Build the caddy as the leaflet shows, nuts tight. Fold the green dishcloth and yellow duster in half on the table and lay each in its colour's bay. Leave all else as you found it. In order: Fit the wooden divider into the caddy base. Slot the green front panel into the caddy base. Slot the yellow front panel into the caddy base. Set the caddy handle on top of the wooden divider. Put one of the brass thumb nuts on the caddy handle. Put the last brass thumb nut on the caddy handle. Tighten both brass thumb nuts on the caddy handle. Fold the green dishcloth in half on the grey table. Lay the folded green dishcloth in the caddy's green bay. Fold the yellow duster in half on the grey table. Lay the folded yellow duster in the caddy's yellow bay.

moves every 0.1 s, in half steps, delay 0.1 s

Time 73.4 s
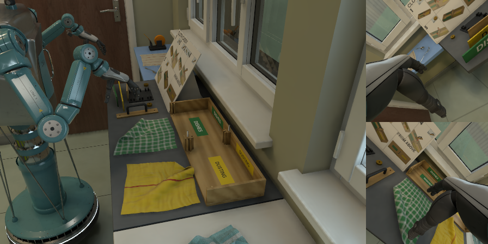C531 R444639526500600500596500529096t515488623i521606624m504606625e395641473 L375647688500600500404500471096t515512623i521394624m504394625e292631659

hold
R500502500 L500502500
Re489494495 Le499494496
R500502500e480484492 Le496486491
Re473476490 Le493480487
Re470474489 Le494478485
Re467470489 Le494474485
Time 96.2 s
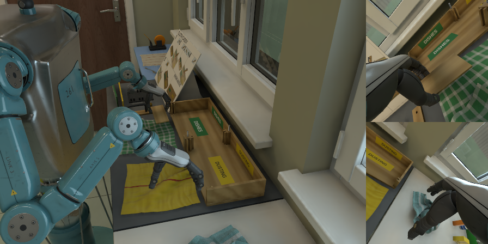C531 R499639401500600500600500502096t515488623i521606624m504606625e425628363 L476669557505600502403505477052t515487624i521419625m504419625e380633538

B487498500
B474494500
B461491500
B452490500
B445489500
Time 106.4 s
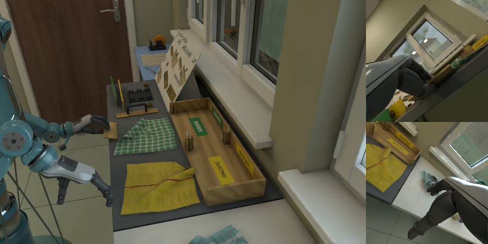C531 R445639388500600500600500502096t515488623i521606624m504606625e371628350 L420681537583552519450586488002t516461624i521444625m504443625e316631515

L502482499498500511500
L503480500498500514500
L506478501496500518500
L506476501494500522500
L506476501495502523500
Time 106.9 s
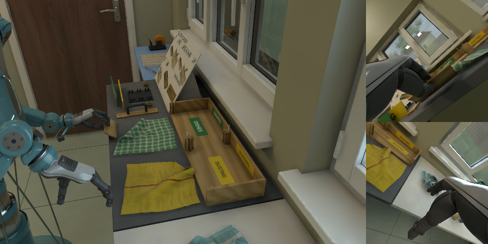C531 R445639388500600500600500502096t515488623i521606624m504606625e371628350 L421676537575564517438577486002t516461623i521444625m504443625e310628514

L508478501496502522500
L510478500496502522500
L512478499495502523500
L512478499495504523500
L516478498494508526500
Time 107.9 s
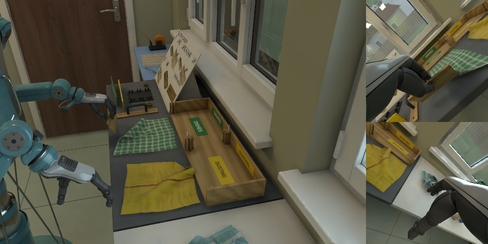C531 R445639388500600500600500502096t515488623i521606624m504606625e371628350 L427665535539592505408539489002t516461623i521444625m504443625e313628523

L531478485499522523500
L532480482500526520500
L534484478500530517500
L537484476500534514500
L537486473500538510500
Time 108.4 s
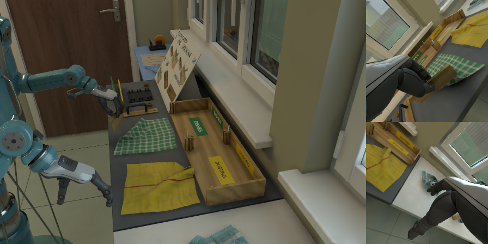C531 R445639388500600500600500502096t515488623i521606624m504606625e371628350 L435660530521598498403521511002t516461623i521444625m504443625e329627541

L537488473502538506500
L536490472501538504500
L536488472501538504500
L536488472500538503500e568484523
L536490472501538502500
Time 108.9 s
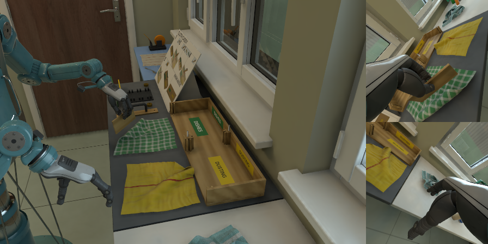C531 R445639388500600500600500502096t515488623i521606624m504606625e371628350 L444657523513599494412515544002t516461623i521444625m504443625e347621555

L538490470501538502500
L538490470502538503500
L536490472502538503500
L536490472502538503500
L537490469502538503500
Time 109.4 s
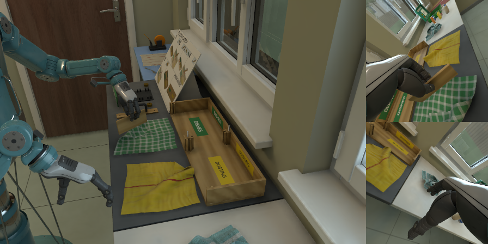C531 R445639388500600500600500502096t515488623i521606624m504606625e371628350 L454654515508599492432512572002t516461623i521444625m504443625e365618557

L538490470503538500500
L538490470503538500500
L535490470504536502500
L535490470504536502500
L533492474503534500500
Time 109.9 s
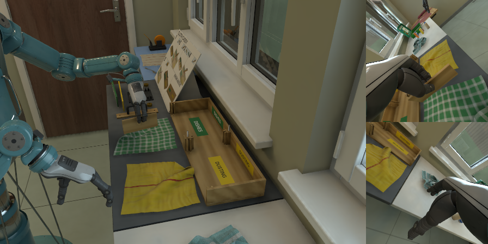C531 R445639388500600500600500502096t515488623i521606624m504606625e371628350 L463652507504600493461508592002t516461623i521444625m504443625e385615550

L526492479503526500500
L517494486501518502500
L509496491500510500500
hold
hold
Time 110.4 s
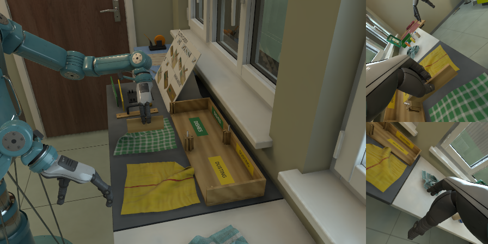C531 R445639388500600500600500502096t515488623i521606624m504606625e371628350 L468650503502600493478507597002t516461623i521444625m504443625e397611544

Lt501493498i499507497
hold
B503501500
B512503500
B526505500
B538508499
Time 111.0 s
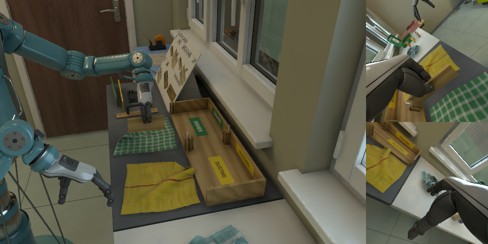C531 R446639389500600500600500502096t515488623i521606624m504606625e373628351 L470650503502600493478507597002t515461624i521445625m504444625e399611544

B548510499
B555512499
B559513500
B559513500
B556512499
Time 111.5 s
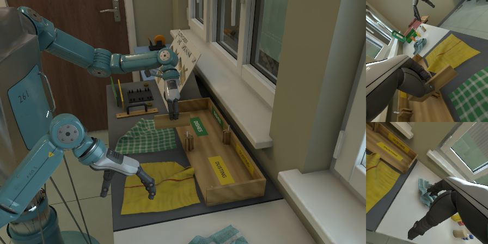C531 R473639395500600500600500502096t515488623i521606624m504606625e399628357 L497650509502600493478507597002t515461624i521445625m504444625e426611550

B549510499
B540509499
B530507500
B517504500
hold
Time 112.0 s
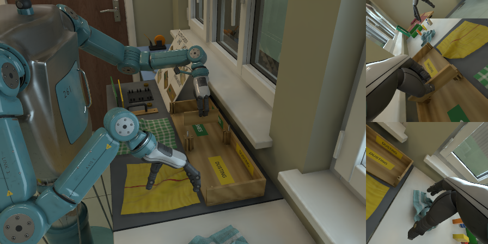C531 R499639401500600500600500502096t515488623i521606624m504606625e424628363 L523651515502600493478507597002t515461624i520445625m504444625e451611556

hold
hold
hold
hold
hold
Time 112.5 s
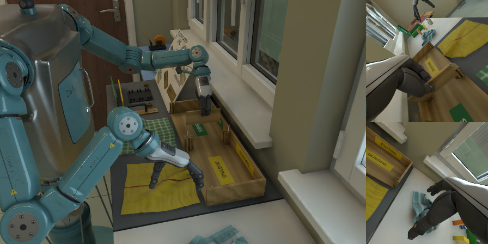C531 R499639401500600500600500502096t515488623i521606624m504606625e425628363 L524650515502600493478507597002t515461624i520445625m504444625e452611556

hold
hold
L506502488506498501500
L513502473512496499500
L516504461513496498500
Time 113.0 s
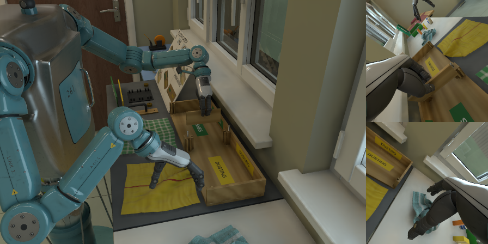C531 R500639401500600500600500502096t515488623i521606624m504606625e425628363 L524651515501600495478505597002t515461624i520445625m504444625e453611556

L517508458512496499500
L515512462
L511512470
L504508482
hold
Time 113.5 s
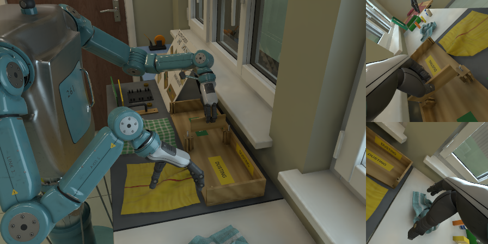C531 R500639401500600500600500502096t515488623i521606624m504606625e425628363 L528653505502600502475498597002t515461624i520445625m504444625e457611549

L502500499
hold
hold
L500502500501500502500
L500506500
L500510500
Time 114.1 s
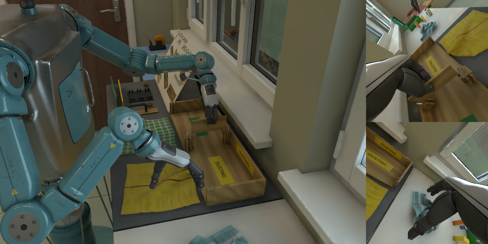C531 R500639401500600500600500502096t515488623i521606624m504606625e425628363 L528654505502600503475498597002t515461624i520445625m504444625e458611548

L500512500
L500512500
L500512500
L498512501
L498512501
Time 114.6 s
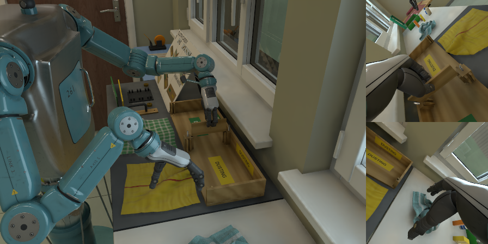C531 R500639401500600500600500502096t515488623i521606624m504606625e425628363 L528656505501600503475498597002t515461624i520445625m504444625e458612548

L500510500
L502506499i500505498m499502500
hold
L500500500
hold
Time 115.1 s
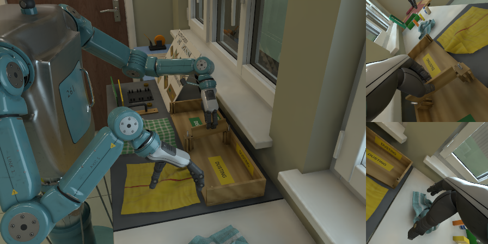C531 R500639401500600500600500502096t515488623i521606624m504606625e425628363 L528659505501600503475498597002t516461624i521445625m504444625e457612547

hold
L500498500500500503500
L501494502497500507500
L503492500496502508500
L503492500497502507500
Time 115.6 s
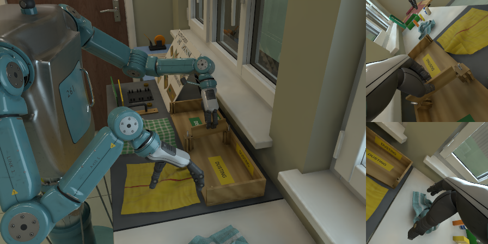C531 R500639401500600500600500502096t515488623i521606624m504606625e425628363 L528658505499600502475498597002t516461624i521445625m503444625e458612547

L502492499497500507500
L500492500497500507500
L501492502497500507500
L501492502497500507500
L503492500497500507500
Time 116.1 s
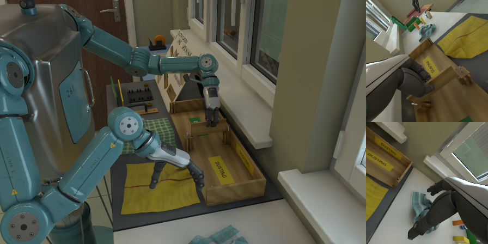C531 R500639401500600500600500502096t515488623i521606624m504606625e425628363 L529656505492600499476499597002t516461624i521445625m503444625e461609545

L500494500499500508500
Lt500492497i500506498
hold
hold
L500502500
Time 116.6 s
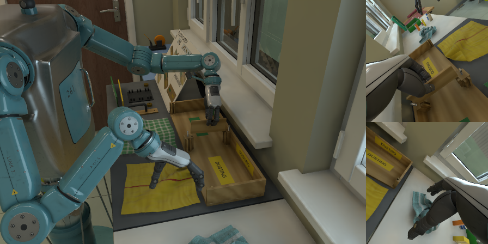C531 R500639401500600500600500502096t515488623i521606624m504606625e425628363 L528655505488599498476499597002t515461624i521445625m503444625e463608544

L503504500499500498500
L503508500
L501508502
L501508502
L503506500
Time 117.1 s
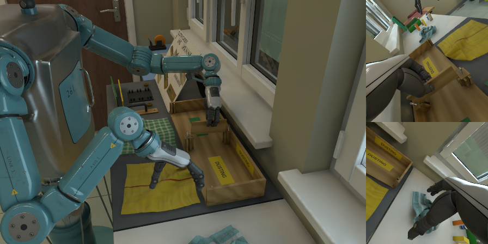C531 R500639401500600500600500502096t515488623i521606624m504606625e425628363 L529656505489599498476499597002t515461624i521445625m503444625e463608544

L502506499
L497506500499500496500t500492498m501503498
L494508499500500493500
L496510501501500492500
L497510500
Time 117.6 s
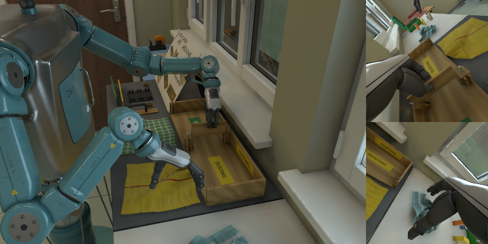C531 R500639401500600500600500502096t515488623i521606624m504606625e425628363 L529658505492600498476500597002t515461624i521445625m504444625e461609544

L500496500500500503500
hold
L500496500500500503500
hold
hold
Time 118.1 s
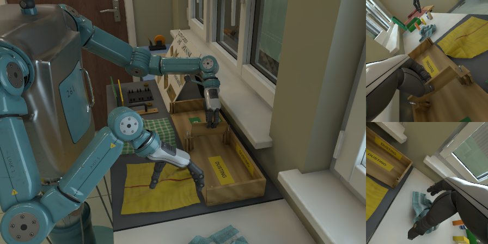C531 R500639401500600500600500502096t515488623i521606624m504606625e425628363 L529658505492600498476500597002t514461624i521445625m504444625e461609544

hold
L502496499500498500500
L502494499499496498500t502492497
L501492502499496496500
L501494502
L501496502
